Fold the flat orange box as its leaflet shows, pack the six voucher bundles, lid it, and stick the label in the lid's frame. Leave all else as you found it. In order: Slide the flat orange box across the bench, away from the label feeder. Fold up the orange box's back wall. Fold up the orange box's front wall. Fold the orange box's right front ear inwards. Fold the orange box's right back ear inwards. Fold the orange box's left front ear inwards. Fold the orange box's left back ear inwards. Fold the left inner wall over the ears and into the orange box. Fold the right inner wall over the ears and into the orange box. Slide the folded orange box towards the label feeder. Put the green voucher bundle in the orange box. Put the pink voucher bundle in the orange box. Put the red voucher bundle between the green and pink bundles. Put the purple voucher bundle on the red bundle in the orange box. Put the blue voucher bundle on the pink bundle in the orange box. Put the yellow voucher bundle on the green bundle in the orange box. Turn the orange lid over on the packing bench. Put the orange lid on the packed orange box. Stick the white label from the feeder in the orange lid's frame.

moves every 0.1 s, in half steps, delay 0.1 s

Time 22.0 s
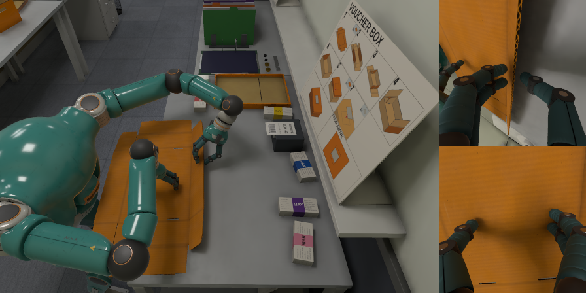C545 R442711411501598521600499498107t500438646i512561647m488562647e444666325 L480701433453584474587550503018t500519645i512484647m488484647e454662500

L527502495500504500500t500496500i500505500m500505500
R500502500 L529502494500504500500t500496501i500505500m500506500
R500504500 L525500494500504500500t500496501i500501500m500506500
R500512500 L518500496500504500500t500495500m500506499
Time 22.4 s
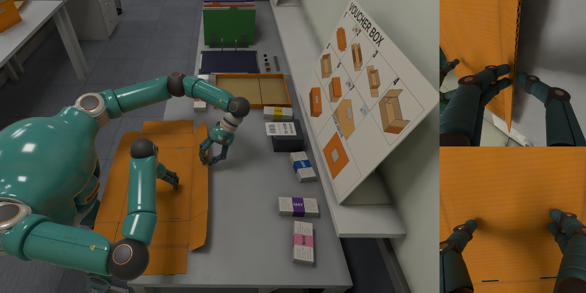C545 R442710411501598521600500498108t500437646i512562646m488562647e444666325 L486701432452584476587550500007t500514646i512489647m488491647e457662495

R500518500 L511502498t500494500i500499500m500501500
R500518500 L504502500t500494500
R500518500 Lt500492496i500508497m500509496
R500518500 Lt500482489i500517492m500519490
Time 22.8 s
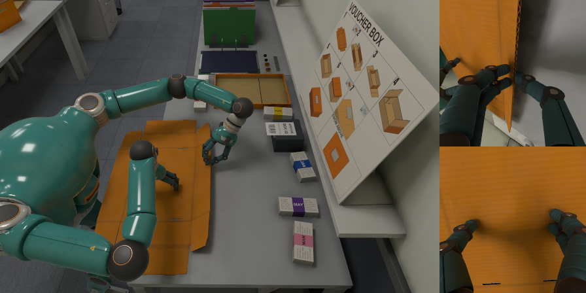C545 R442712411503598521600498498109t500437646i512562646m488563646e444667325 L488701431451584476587550499002t500509646i512488647m488491648e458662492

Lt500473481i500524487m500528484
Lt500472481
Li500522489
hold
R500498500 Lt500473482
R501478502 L504500500
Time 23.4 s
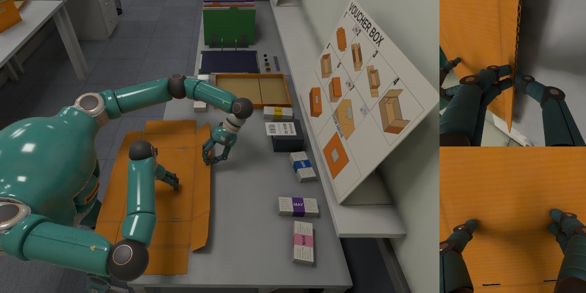C545 R442712411503598521600497498109t500437646i512562646m488563646e444667325 L487701431451584476587550499000t500508645i512492645m488494646e458662492

R501466502 L507498500
R500468500 L512496500502502499500
R500482500 L516496499
L516498499500502500500
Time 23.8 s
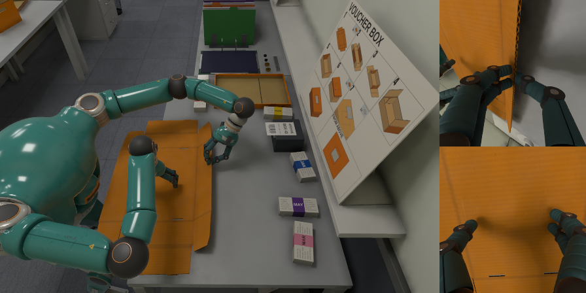C545 R442707411501598521600499498108t500437646i512562646m488562647e444664325 L489701432451584477586550498000t500508645i512492645m488494646e459662490

L512498500499502498500
hold
hold
hold
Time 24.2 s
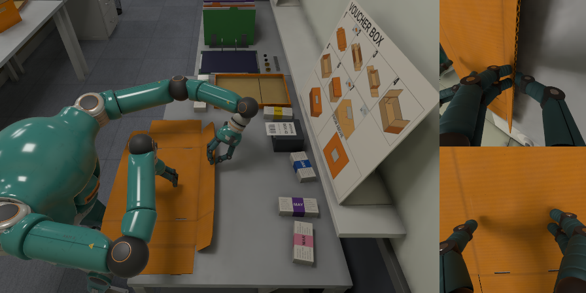C545 R442706411501598521600500498108t500437646i512562646m488562647e444663325 L491700431451584477587550497000t500508644i512492645m488494646e460662488

R500510500501498502500 Lt500483490i500513494m500516492
R500520500 L497500499t500497499i500502499m500503499
R500528500500498500500 L489500502500498496500t500501500i500499500m500499500
R500530500 L481500503500498493500t500502500i500497500m500497500
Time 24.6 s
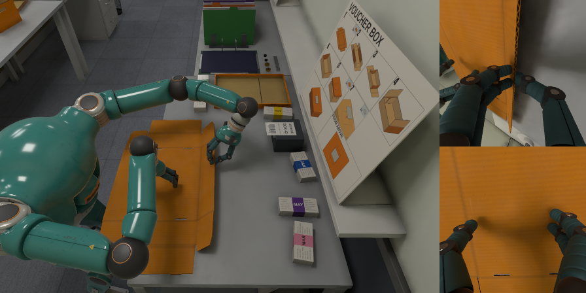C545 R442708411500598521600500499108t500437646i512562646m488562647e444665325 L491700431451584477587550497000t500509645i512492645m488494646e460662488

R501526502 L473498505501498490500t500503500i500497500m500497500
R500518500 L472496504500496488500t500505500i500494500m500492500
R500520500 L477498505499496491500t500516500i500485501m500484500
R500520500 L485500502499498494500t500526499i500478501m500477500
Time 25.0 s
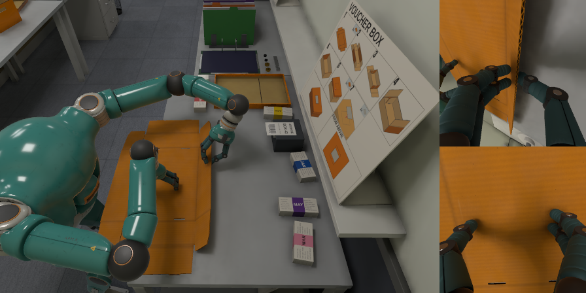C545 R442712411502598521600498499109t500437646i512562646m488563646e444667325 L486700432458588476590543499007t500513645i512488646m488490646e456661496

Lt500524499i500481501m500480500
L500500500t500512500
Lt500502500
Lt500498501
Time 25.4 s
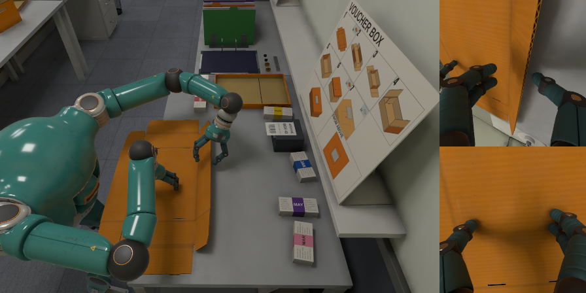C545 R442712411503598521600497499109t500437646i512562646m488563646e444667325 L484700432461589475591540500054t500539645i512467647m488467647e455660499

hold
Lt500499500i500499500
L504502500
L506502501
hold
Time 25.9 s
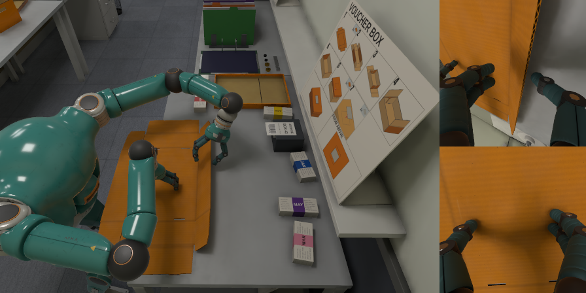C545 R442712411503598521600497499109t500437646i512562646m488563646e444667325 L484700432461588475591541500054t500537645i512465647m488465646e455660499

hold
hold
L497500499502500499500
R500520500 L493498500501500497500
R500522500m500499502 L487494501500498493500e488486519
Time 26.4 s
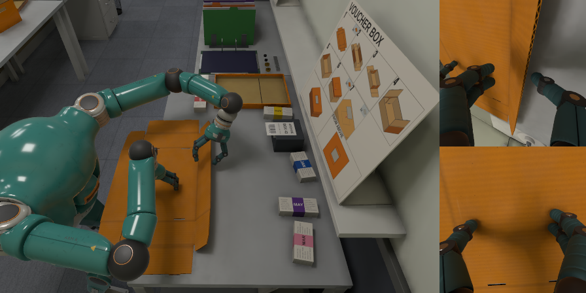C545 R442712411503598521600497499109t500437645i512562646m488563646e444667325 L484699432461589476592540500054t500536645i512465647m488465646e455660499

R500524500 L481490503501498490500
R500526500 L472486501500500486500
L464486499500500481500
L455488500500500477500
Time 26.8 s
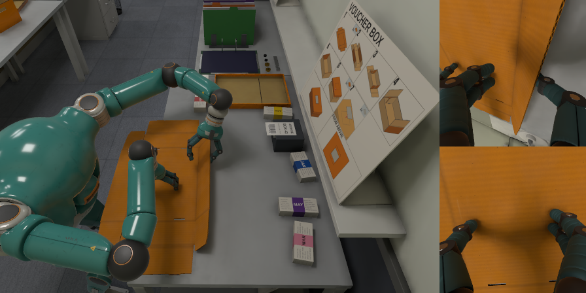C545 R442712411503598521600497499109t500436645i512562646m488563647e444667325 L479697433470592476595531501055t500537645i512465647m488465646e452657504

L448490500499500472500t500498500
L443496500500500474500
L441504500501500478500t500496500
L445512499499500484500
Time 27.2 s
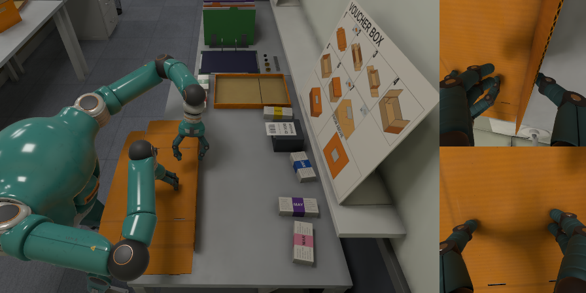C545 R442712411503598521600497499109t500436645i512562646m488562647e444667325 L468696433489596476599512501057t500539646i512465647m488465646e444653513

L451518500499500487500t500494500
Rm500499501 L458522501499502491500
L464524499500502496500t500492499
L474520500501500497500
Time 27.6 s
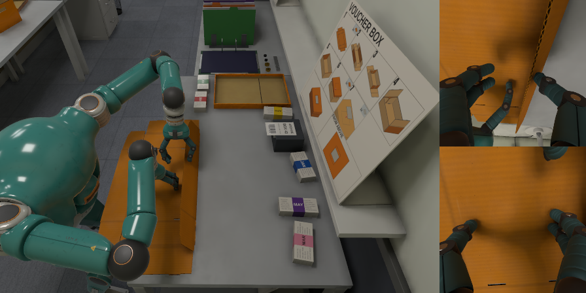C545 R442712411503598521600497499109t500436645i512562646m488562647e444667325 L458699433499597476600501501058t500540646i512465647m488465646e439652518

L483514499t500491499
L493508500t500491499
L503502501t500490499
L519492500500502507500t500489499
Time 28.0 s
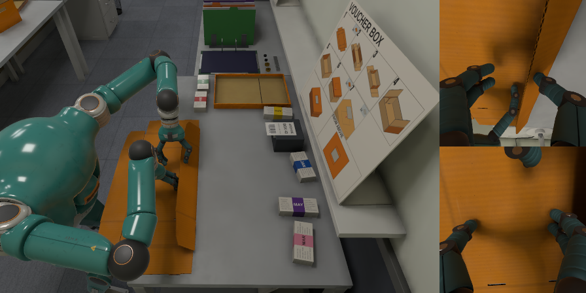C545 R442712411503598521600497499109t500436645i512562646m488562646e444667325 L455701432501597476600499501058t500540646i512465647m488465646e438652519

L536480501499500510500t500489499
L552468503501500509500e518492479
R500524500 L559460503501500506500e520488476
R498512497t500501501 L554456506504500500500t500496499
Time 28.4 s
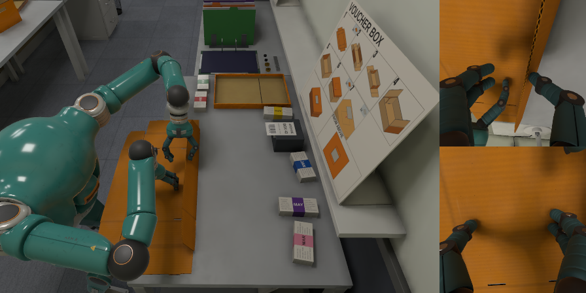C545 R442712411503598521600497499109t500436645i512562646m488562646e444667325 L461697433497597476600504501051t500533645i512465647m488465646e440652517

R494492494500498507500 L542454511506500494500t500498499
R491460489497498507500 L526458512505500492500t500500499
R487430487 L511468510t500504500
R488434489t500500499m500500499e497458495 L501478509501500497500t500506501
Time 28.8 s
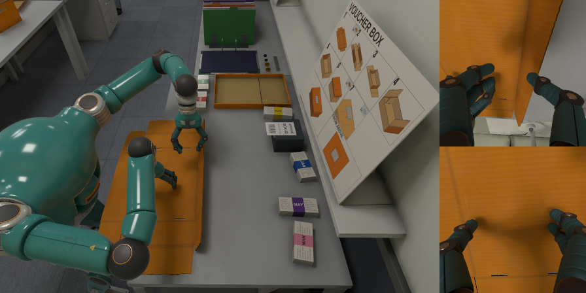C545 R441706410501598520600499500108t500437646i512562646m488562647e444665325 L470687435500598479600501501048t500530644i512465647m488465646e442649514

R492454491e496466498 L500488507t500505501
R496478498498498501500 L499496503
hold
R500500500 Lt500501500
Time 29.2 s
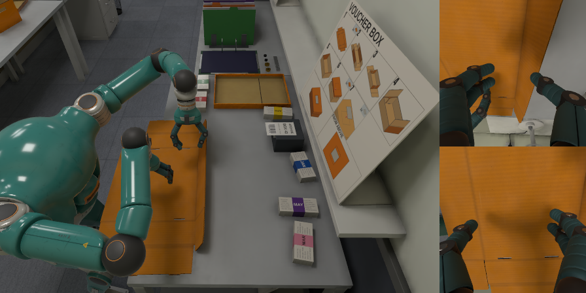C545 R439698408500598519600500501108t500437645i512562646m488562647e443658324 L470684436500598479600500501053t500536645i512465647m488465646e441647515

L500500500
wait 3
L497500499
hold
hold
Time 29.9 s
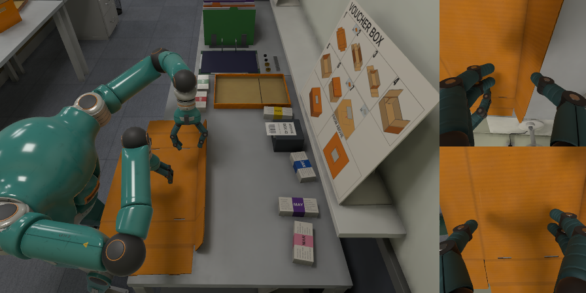C545 R439698408500598519600500501108t500437645i512562646m488562646e443658324 L470684436500598479600500501054t500536645i512465647m488465646e441647515

hold
B496499502
B486498507
B471495514
L494496501 B457492520
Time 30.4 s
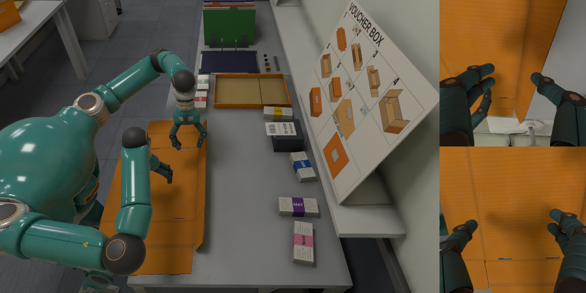C545 R438698409499598519600500502108t500437645i512562646m488562646e442658325 L468685437500598479600500502054t500536645i512465647m488465646e438647515

B447490525
B443490527
B444490527
B449491524
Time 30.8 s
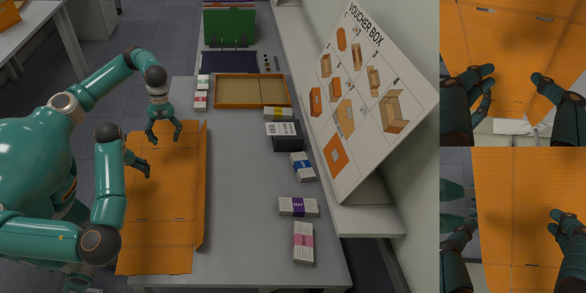C545 R415698414498598519600500509108t500437645i512562646m488562646e426658331 L444684444502598479600500509054t500536645i512465647m488465646e409647520

B459493520
B473495513
B489498506
hold
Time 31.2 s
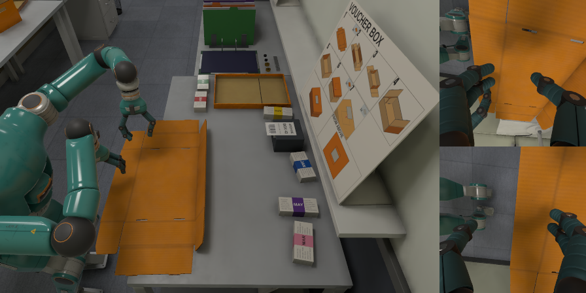C545 R396697417498598519599499515108t500437645i512562646m488562646e412658335 L422684449504598479599499515054t500536645i512465647m488465646e384647523

hold
hold
hold
hold
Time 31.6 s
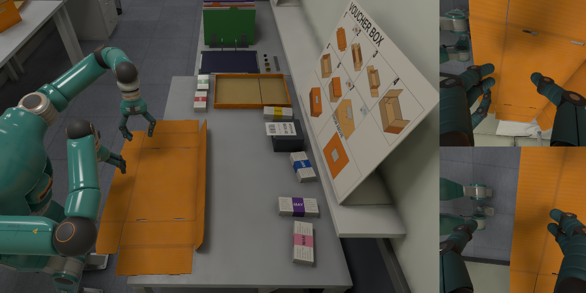C545 R397698418497598519599500515108t500437645i512562646m488562646e412658335 L423684450503598479599500515054t500536645i512465647m488465646e384647523

hold
R503502498501502494500t500503500i500496500m500496500 L515504493500502500500t500503500i500496500m500496500
R503504493501504487500t500512500i500488500m500488500 L531508485500504500500t500512500i500488500m500488500
R507506489501506476500i500487500m500488500 L557514474498508501500t500520500i500480500m500480500
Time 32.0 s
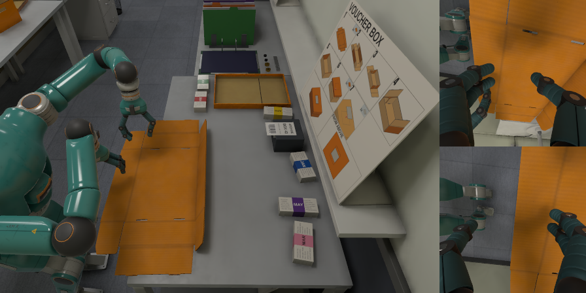C545 R396698418498598519599500515108t500437645i512562646m488562646e412658335 L423684449503598479599500515054t500536645i512465647m488465646e384648523

R512508485503508467500t500509500i500488500m500488500 L578520465497510499500t500523500i500477500m500477500
R515510483504510462500t500505500i500494500m500495500 L589524458497512499500t500517500
R514512482505510459500t500504500i500495500m500495500 L593526456497512499500
R513516483504510462500t500506500i500496500m500495500 L580538462498510497500
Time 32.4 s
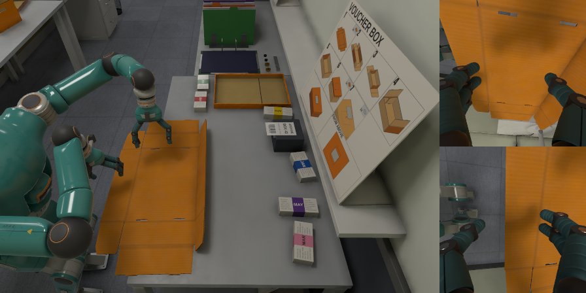C545 R399699415522595521597476508081t500450645i512547646m488548646e411655333 L439688442501597477600501507103t500561646i512441647m488441647e395652513

R509520485502510466500t500499500i500496500 L565552471498508497500t500501500
R503526489503506475500t500511500i500487499m500487499 L539568483m500499500
R496532493502504485500t500503500i500499500m500499500 L516576492499502498500
R495538496t500505500i500497500m500497500 L505572497
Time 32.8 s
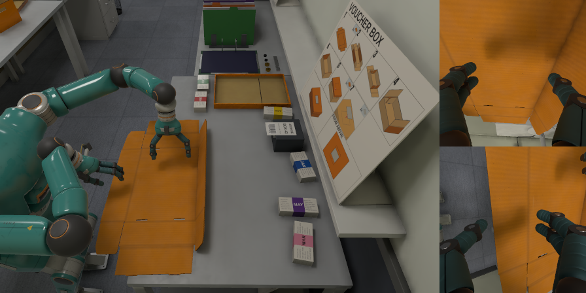C545 R402702412544587521589454502074t500453645i512543646m488543646e411655334 L452696436500597476600501501108t500564646i512438647m488438647e403658503

R494536499499500498500t500498500i500505501m500505501 L503556501e497516507
R496528500 L500538500e499508503
R497518499i500503500m500503500 L498520501
R500510500 L497516499
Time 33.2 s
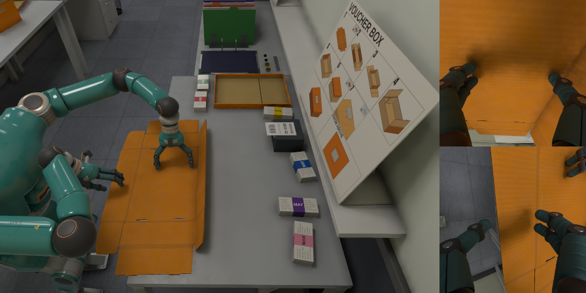C545 R401710411549585521587450501068t500457645i512542647m488542647e412659335 L453710435500597476600500501109t500564646i512438647m488438647e403662504

hold
hold
L498514501501500497500
hold
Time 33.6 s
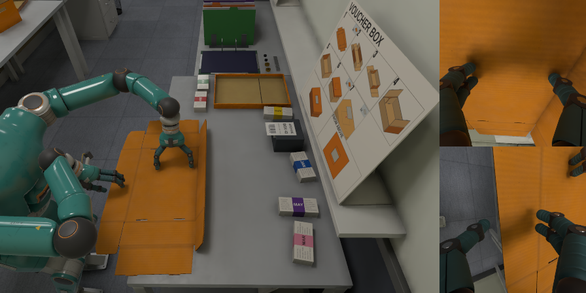C545 R401712411549585521587450501069t500456645i512543647m488543647e412660335 L453710435499597476600501501109t500564646i512438646m488438647e403662504

Lt500499500i500499501
hold
R503500501
hold
R503500501
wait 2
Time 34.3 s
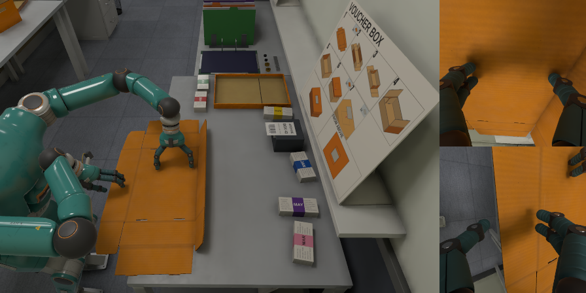C545 R401711411549585521587450501069t500456645i512543647m488543647e412660335 L453710435499597476600502501109t500564646i512438647m488438647e403662503

hold
R504502502 L496518500
R509504504 L496522500
R518504503 L498524501
R527498502 L498528501
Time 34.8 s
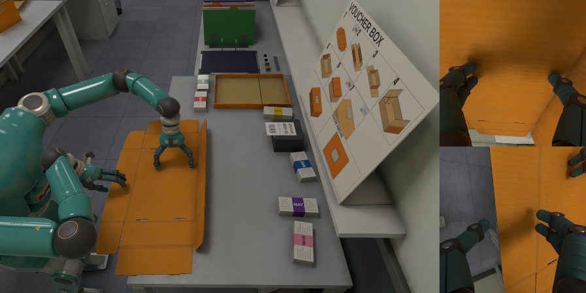C545 R402712412549585521587450501069t500456645i512543647m488543647e412660335 L453710435499597476600502501109t500564646i512438647m488438647e403662503

R529482501501500502500
R524466501500500504500
R522454501500500504500
R523448502500500504500t500505500
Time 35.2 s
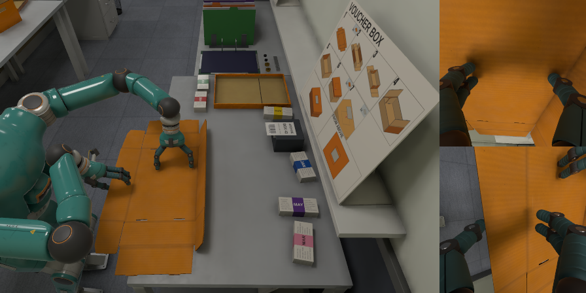C545 R407707412547586521588452501075t500451645i512543646m488543647e411659332 L454710435499597476600501501109t500563646i512437646m488438647e403663503

R528448504501500506500t500508500
R537450503502500511500t500510500 Li500500501
R548458501500502519500t500512500
R558466502500502526500t500513500
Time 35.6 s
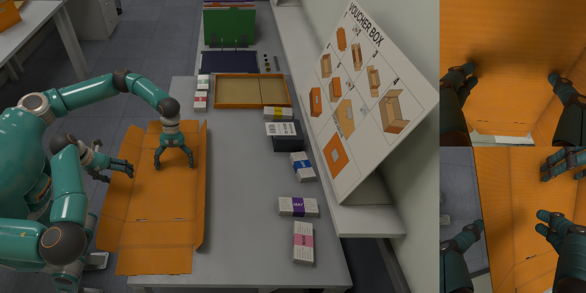C545 R412698412540589521591458501076t500449645i512543646m488543647e410653328 L453710435499597476600502501109t500563645i512437646m488438647e403663503

R563476503502500529500t500513500
R568486502501500532500t500513500
R569498501500502531500
R568508502501502528500t500510499
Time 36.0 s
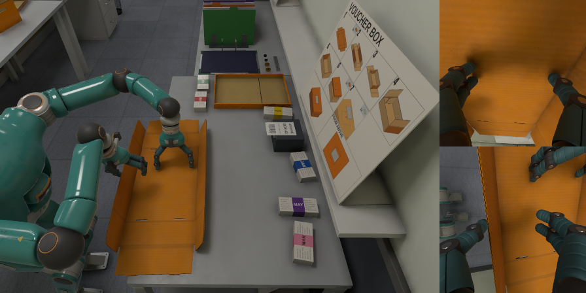C545 R424693412519596521598480501070t500456646i512543646m488543647e410654326 L453710435499597476600502501109t500563645i512437646m488438647e403663503

R563516503501500521500
R558522502501500516500
R549526502500500512500t500506500
R542526502501502509500t500505500
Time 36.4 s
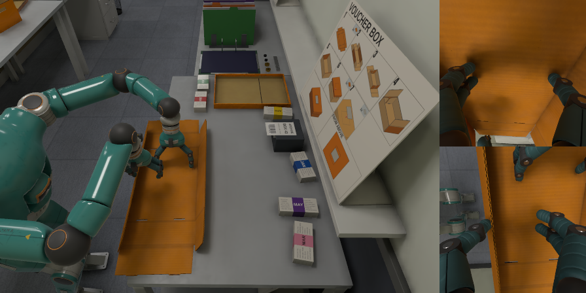C545 R435697412504598521600496501067t500459645i512543646m488543647e411657330 L453710435499597476600502501109t500563645i512437646m488438647e403663503

R530522502499502506500t500504500
R520516502499500503500t500503500 Lt500501500
R508506502t500502500
R497498502501500497500e497488492
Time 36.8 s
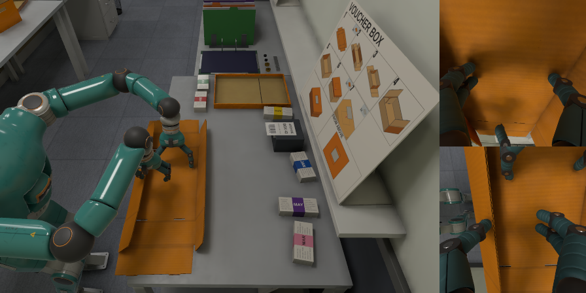C545 R439700412499598521600500501067t500459645i512543646m488543647e412660333 L453710435499597476600502501109t500563645i512437646m488438647e403663503

R477488500500502493500t500502500e497482488
R460476499500502488500t500501500
R446464494497502492500 Li500501502
R440458483494508499500t500499500
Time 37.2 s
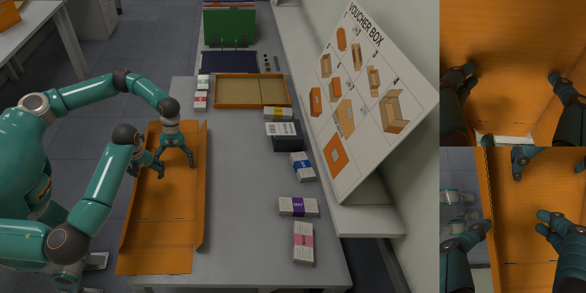C545 R433696412505598521600495501067t500459645i512543646m488543647e411657330 L453710435499597476600502501109t500563645i512437646m488438647e403663503

R443456458494524509500
R449462430493542516500t500499500
R455478403492562517500t500498500
R462490387492578514500t500498500
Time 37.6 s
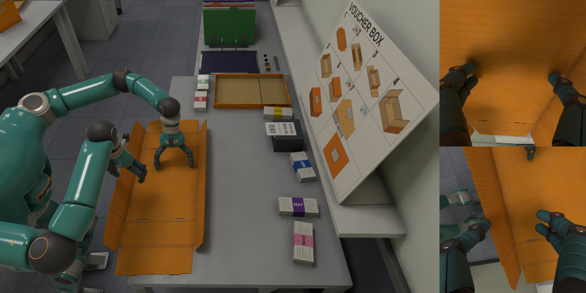C545 R421687401503599516598500478068t500458645i512543646m488543647e408651322 L453710435498597476600502501109t500564645i512438647m488438647e403663503

R466496378491586513500e446476399
R467498376490586511500t500499500
R467498376490586511500 Li500501501
R468500378490586511500
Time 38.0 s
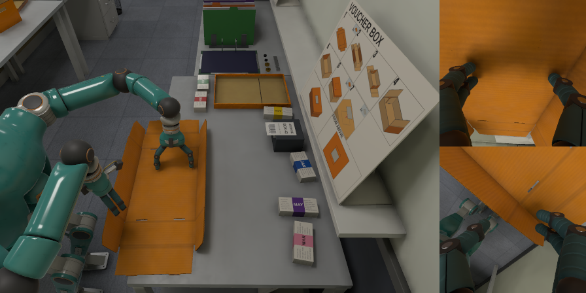C545 R414686375504600508566504425069t500457645i512543646m488543647e397646301 L453710435498597476600502501109t500564645i512438647m488438647e403663503

R470500382492584510500
R473498394491576508500
R479498418493558507500
R488500446496538505500
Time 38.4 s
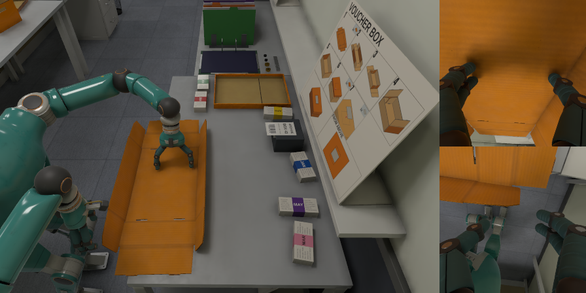C545 R407685350502600501513501401069t500456645i512543646m488543647e380644284 L453710435498597476600502501109t500564645i512438647m488438647e403663503

R496500474498520504500 Li500500501
hold
R503502501
hold
